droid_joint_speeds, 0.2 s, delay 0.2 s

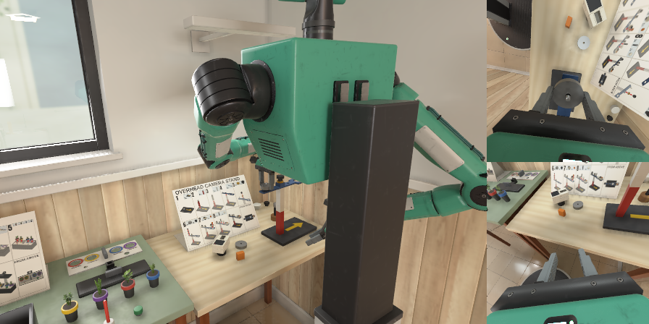R joints -48 21 -9 115 43 -18 137, 254 -206 167, 66 41 -64, 53 -85 0, 43. L joints 57 -16 -76 53 51 -87 -19, 559 -209 300, 0 -1 -100, 99 10 0, 57. Torso joints 945. Base. Camera -496 534 766, 83 -49 -26, -51 -86 -3

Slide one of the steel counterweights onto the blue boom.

[0.00, 0.00, 0.00, 0.00, 0.00, 0.00, 0.00, 0.61, -0.02, -0.01, -0.01, -0.05, -0.01, 0.04, -0.03, 0.57, 0.000, 0.000, 0.000, 0.00]
